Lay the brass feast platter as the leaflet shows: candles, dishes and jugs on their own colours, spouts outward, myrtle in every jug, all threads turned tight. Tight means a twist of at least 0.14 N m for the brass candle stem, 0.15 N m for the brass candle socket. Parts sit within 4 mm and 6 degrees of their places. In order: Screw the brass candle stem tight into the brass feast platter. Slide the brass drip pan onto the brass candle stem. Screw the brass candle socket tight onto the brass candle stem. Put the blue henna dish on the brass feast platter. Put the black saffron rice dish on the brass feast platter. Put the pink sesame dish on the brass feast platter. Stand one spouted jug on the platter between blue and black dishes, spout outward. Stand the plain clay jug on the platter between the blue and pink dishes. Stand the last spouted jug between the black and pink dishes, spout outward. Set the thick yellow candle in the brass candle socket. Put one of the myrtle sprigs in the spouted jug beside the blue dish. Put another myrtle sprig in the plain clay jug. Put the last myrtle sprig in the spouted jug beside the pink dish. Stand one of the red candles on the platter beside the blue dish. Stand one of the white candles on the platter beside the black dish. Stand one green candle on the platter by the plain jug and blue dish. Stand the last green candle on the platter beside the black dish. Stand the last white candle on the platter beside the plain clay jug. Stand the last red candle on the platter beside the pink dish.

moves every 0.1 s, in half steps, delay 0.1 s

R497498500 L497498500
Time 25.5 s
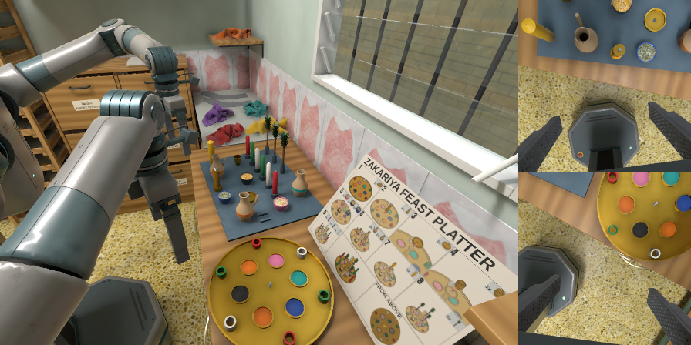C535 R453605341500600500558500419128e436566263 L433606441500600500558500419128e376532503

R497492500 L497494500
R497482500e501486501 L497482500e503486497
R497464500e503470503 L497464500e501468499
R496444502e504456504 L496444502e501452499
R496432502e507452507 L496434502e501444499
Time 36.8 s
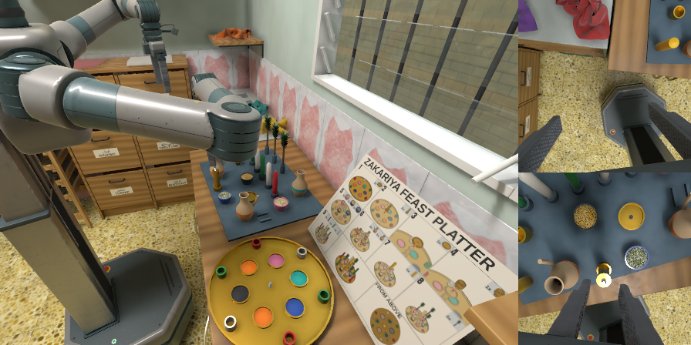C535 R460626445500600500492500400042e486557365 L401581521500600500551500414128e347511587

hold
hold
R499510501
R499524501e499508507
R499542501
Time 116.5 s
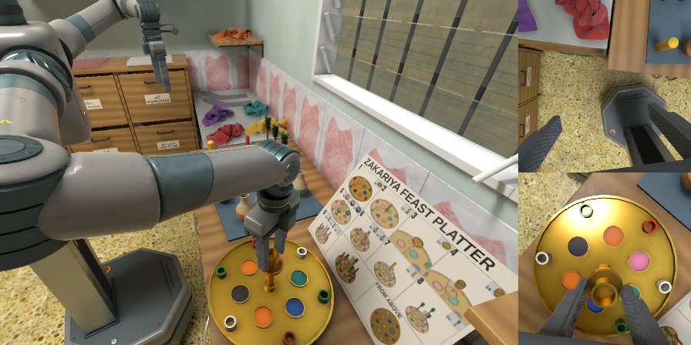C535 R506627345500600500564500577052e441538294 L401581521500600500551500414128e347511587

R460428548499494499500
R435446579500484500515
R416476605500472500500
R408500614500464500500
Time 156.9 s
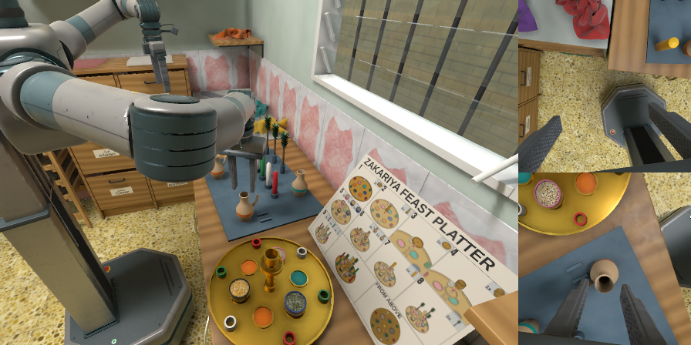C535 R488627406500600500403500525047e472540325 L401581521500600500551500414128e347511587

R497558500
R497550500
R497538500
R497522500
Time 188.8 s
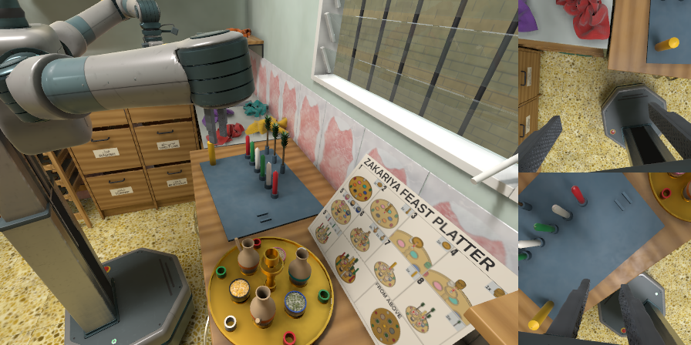C535 R465596441500600500451500413044e485522362 L401581521500600500551500414128e347511587

R451458638500504500500e509458658
R451458638501506501500e501466653
R451458638e492468647
R451460636503504500500e484472645
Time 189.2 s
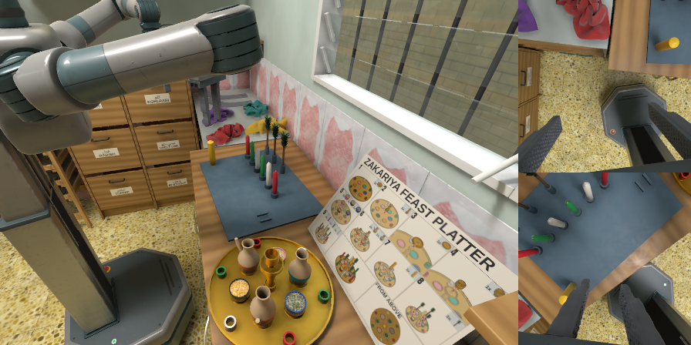C535 R458590463500600499448499414044e486516387 L401581522500600500551500414128e347511587

R455464623503504500500e478476633
R460468608501504499500e476480615
R468474586501506499500e478484590
R476478566
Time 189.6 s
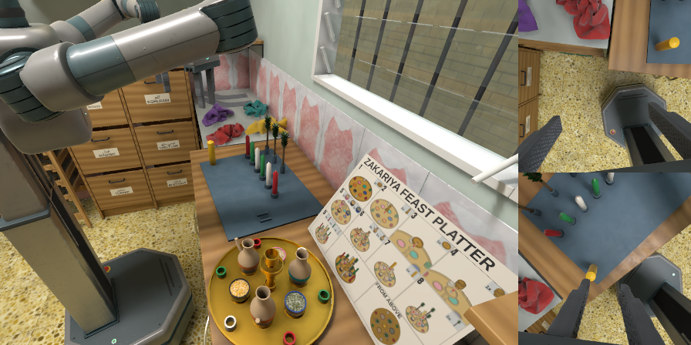C535 R451584483500600499446499416044e482512406 L401581522500600500551500414128e347511587

R484484543503504500500
R489490526
R495494511
hold
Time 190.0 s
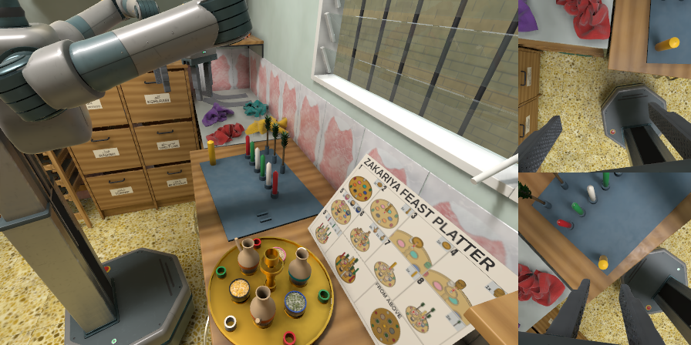C535 R449582490500600500445500417044e481510411 L401581522500600500551500414128e347511587

R497498500500502500500
hold
hold
hold
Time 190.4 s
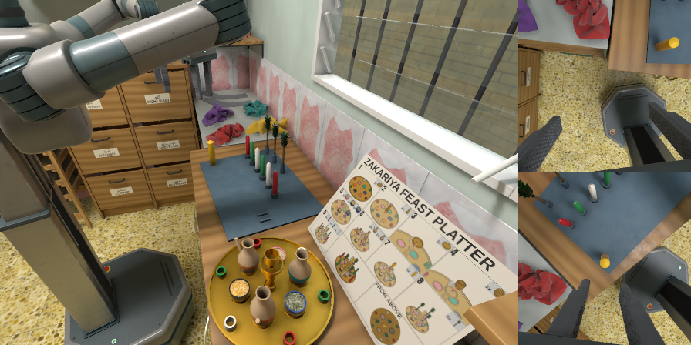C535 R449582491500600500444500417044e480510412 L401581522500600500551500414128e347511587

R500514494
R501534493
R501562493
R501582496
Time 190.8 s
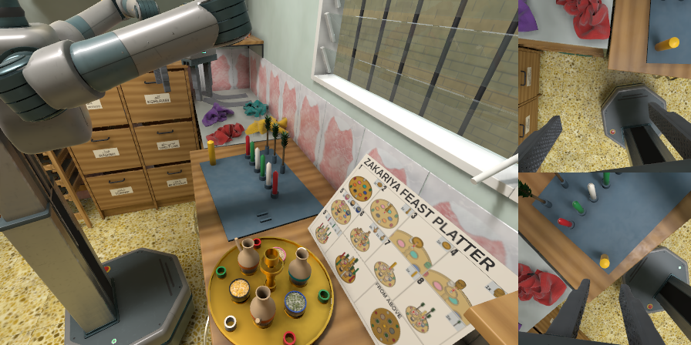C535 R449584491500600500444500417044e481511412 L401581522500600500551500414128e347511587

R500608497
R499626499e512574514
R497640497e510582515
R498644496e509588514
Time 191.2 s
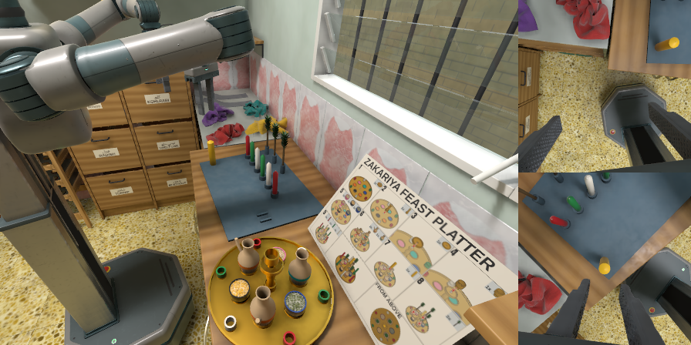C535 R449599491500600499444499417044e483521414 L401581522500600500551500414128e347511587

R498646496e506590514
R498642496
R498626496
R498602496
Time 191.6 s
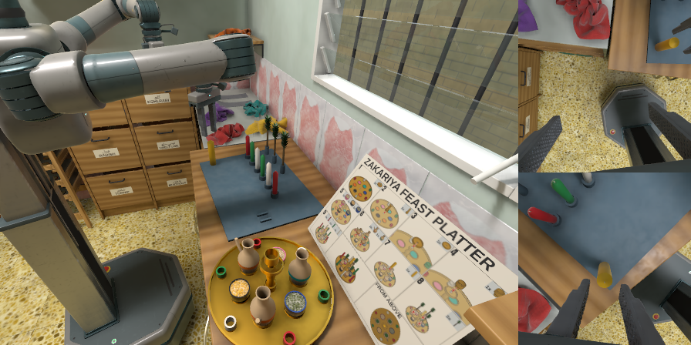C535 R449622491500600499444499417044e484534416 L401581522500600500551500414128e347511587

R497572497
R499546499
R499526499
hold
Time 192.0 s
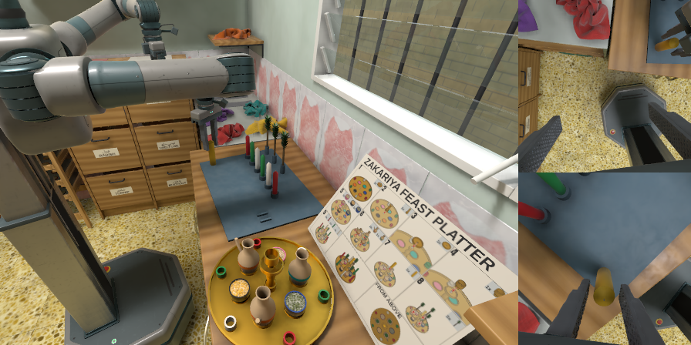C535 R449637491500600499444499417044e483544418 L401581522500600500551500414128e347511587

hold
hold
R498500496500500500460
R498500496500500500460
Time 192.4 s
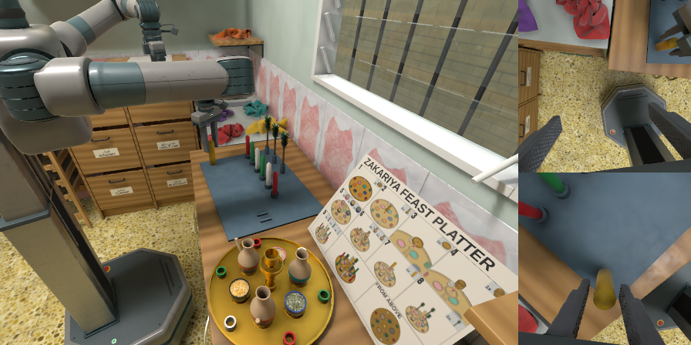C535 R449638491500600500444500417044e483545418 L401581522500600500551500414128e347511587

R500500497500500500460
R500500497500500500490
R500500497500500500490
R500498497500500500490
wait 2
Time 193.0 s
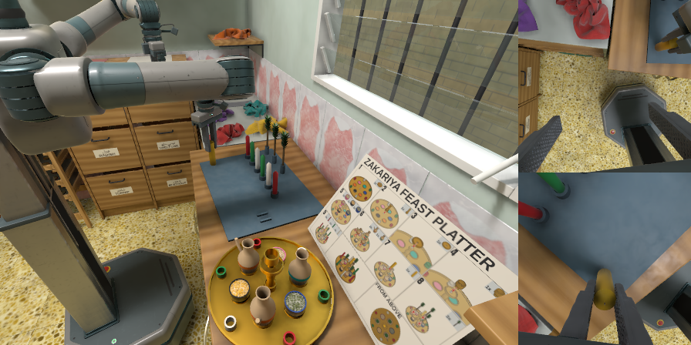C535 R449638491500600499444499417027e483545417 L401581522500600500551500414128e347511587

hold
hold
hold
hold
R500500494
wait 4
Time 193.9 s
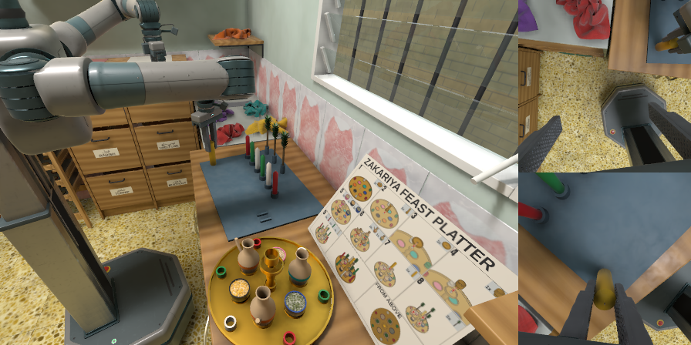C535 R449638490500600500444500417027e484545417 L401581522500600500551500414128e347511587

R498488496
R500476492
R505452483
R512434464
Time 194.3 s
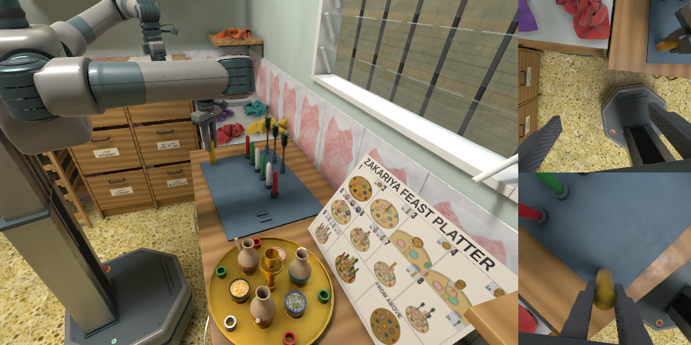C535 R449636489500600499444499417027e484543416 L401581522500600500551500414128e347511586

R525426433
R536426404e524448393
R545438380e522454372
R551448369e519464355
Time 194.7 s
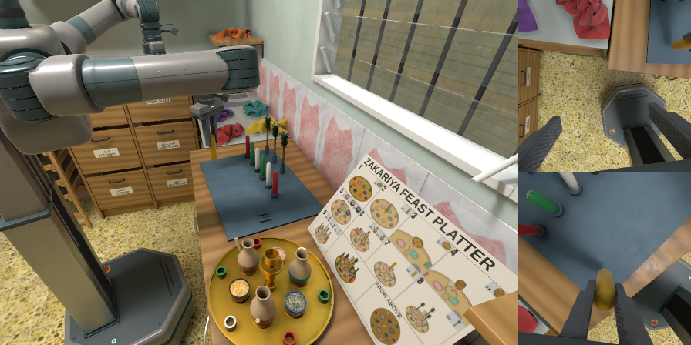C535 R453626480500600500444500417027e486537407 L401581522500600500551500414128e347511587

R552460362e512472346
R553466360e503480343
R553470360e494482345
R553472360e485490342
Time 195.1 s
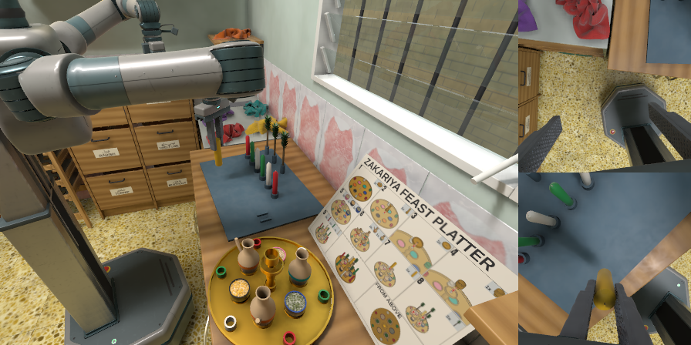C535 R463619456500600500444500417027e488531377 L401581521500600500551500414128e347511587

R553472360e475490344
R553472360e465492342
R552472359e455494344
R552472359
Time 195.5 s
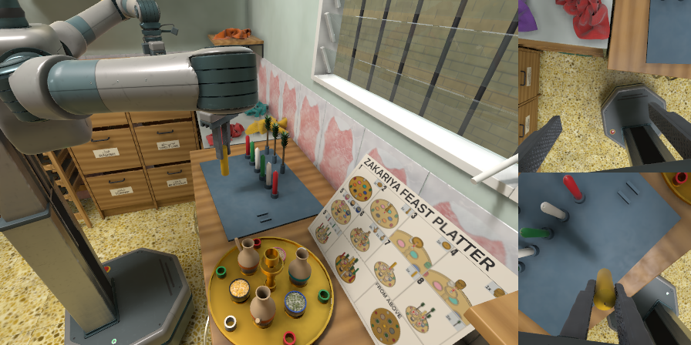C535 R472614434500600500444500417027e483530351 L401581521500600500551500414128e347511587

R552472359
R553472360
R555472362
R553472360e424512380
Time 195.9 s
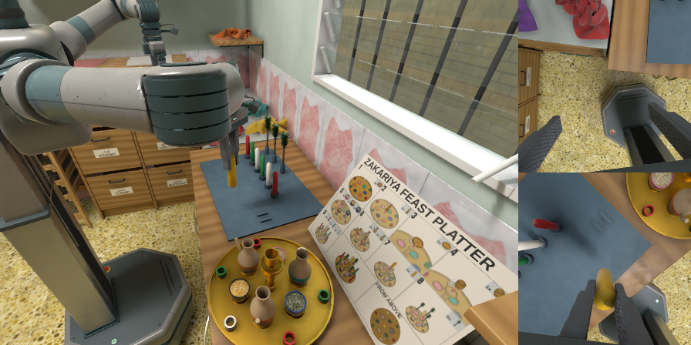C535 R480610411500600500444500417027e472532327 L401581521500600500551500414128e347511587

R552472362
R552472362
R552472362
R555472362
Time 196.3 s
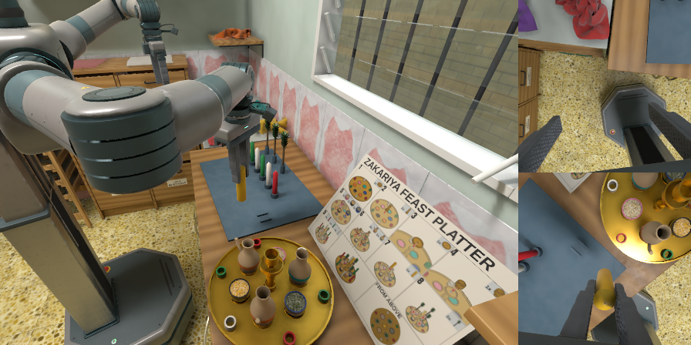C535 R488607392499600500444500417027e462533313 L401581521500600500551500414128e347511587

R553472360
R552472362499500499500
R552470362
R552472364
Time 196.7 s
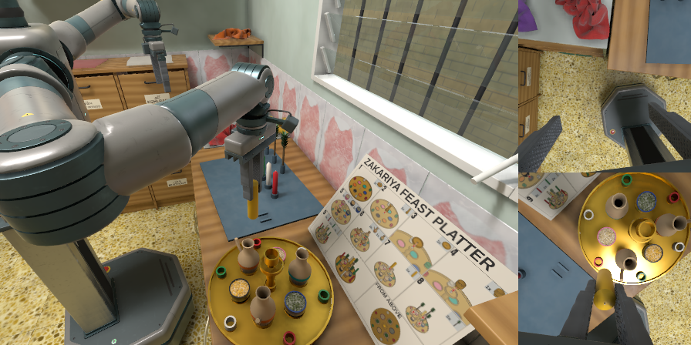C535 R497603370499600501444500417027e450538301 L401581521500600500551500414128e347511587

R548476374
R543484389
R533498413
R524510437
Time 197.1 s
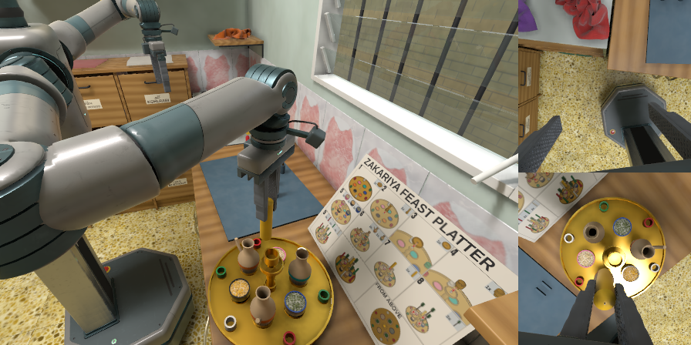C535 R504600350499600501444500417027e441541294 L401581521500600500551500414128e347511587

R513514463
R507514481
hold
hold
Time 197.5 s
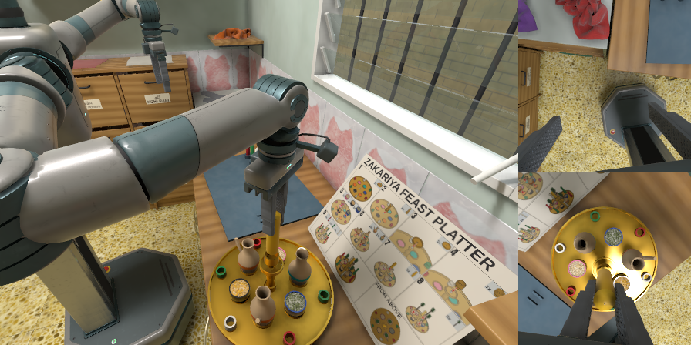C535 R507602344500600500444500417027e439542293 L401581521500600500551500414128e347511587

hold
R497498500
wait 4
R496496504
hold
hold
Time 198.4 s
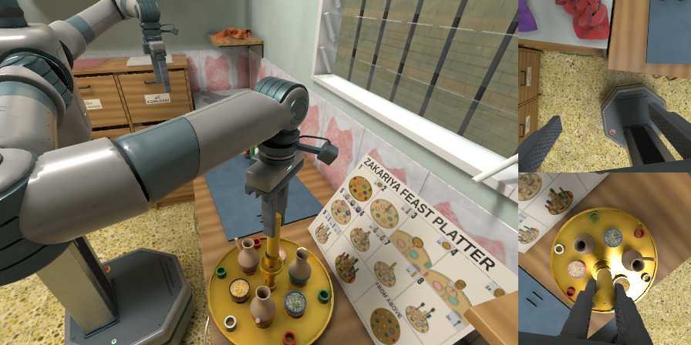C535 R507603344500600500444500417027e439542293 L401581521500600500551500414128e347511587

hold
R496496502
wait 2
R496502502
R493508502
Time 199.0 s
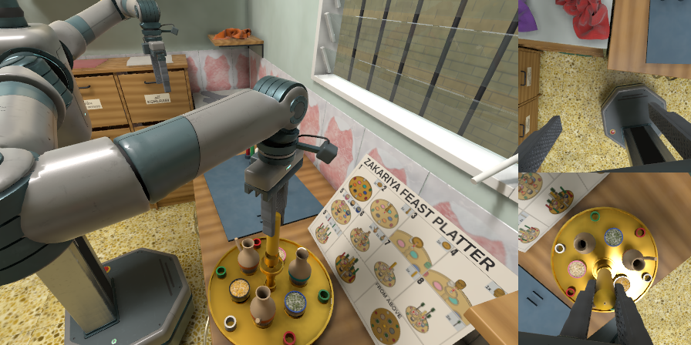C535 R507603344500600500444500417027e439542293 L401581521500600500551500414128e347511587

R493512502
R493514502
R496516502
R497520500
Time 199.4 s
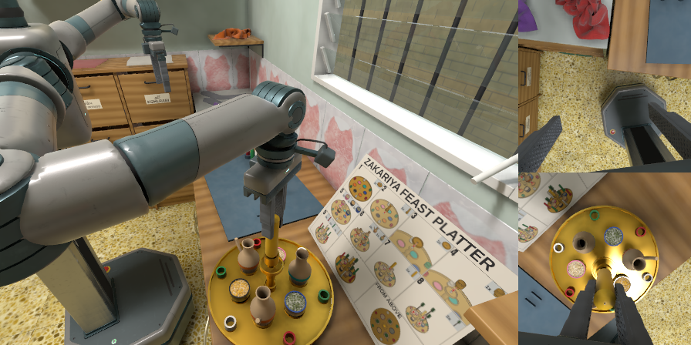C535 R506605344500600500444500417027e439542293 L401581521500600500551500414128e347511587

R497524500
R497526500
R497522500
R497516500
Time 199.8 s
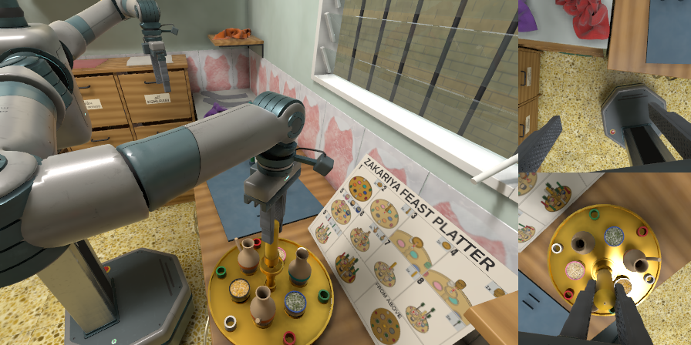C535 R506610344500600500444500417027e439543293 L401581521500600500551500414128e347511587

hold
hold
hold
R497500503500500500517
hold
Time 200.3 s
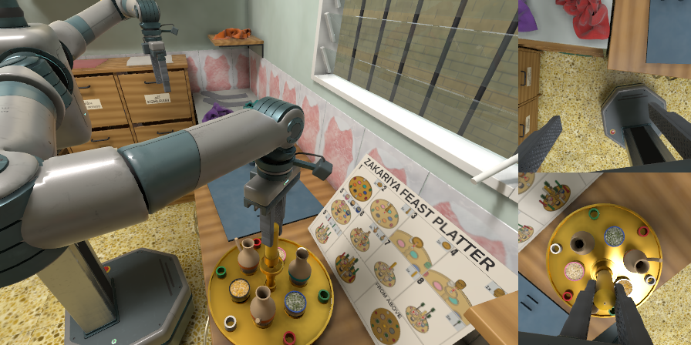C535 R506611344500600500444500417027e439543293 L401581521500600500551500414128e347511587

hold
R497496500
hold
hold
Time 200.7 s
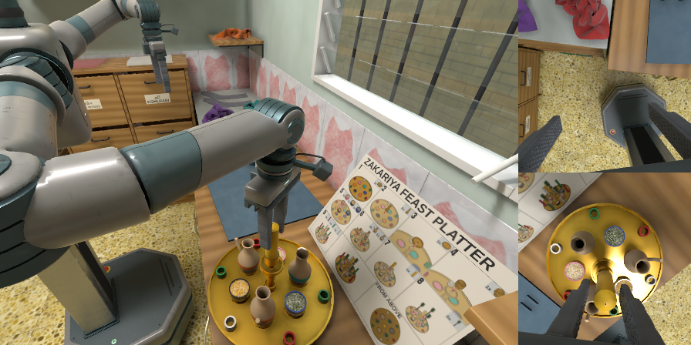C535 R506611344500600500444500417044e439543293 L401581521500600500551500414128e347511587

hold
R497484500
R497466500
R497440500
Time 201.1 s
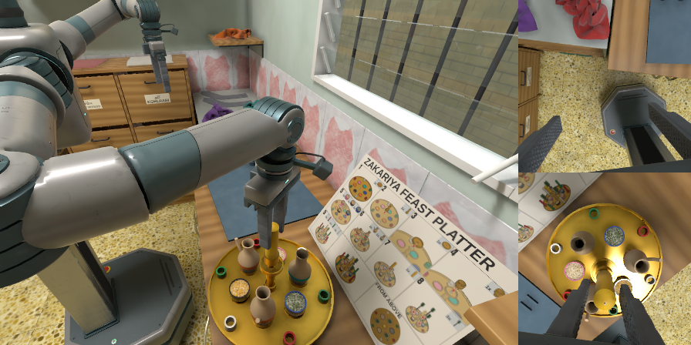C535 R506609344500600500444500417044e439543293 L401581521500600500551500414128e347511587

R496418504
R499396518500502500500
R502388541500506500500
R507402573500510500500
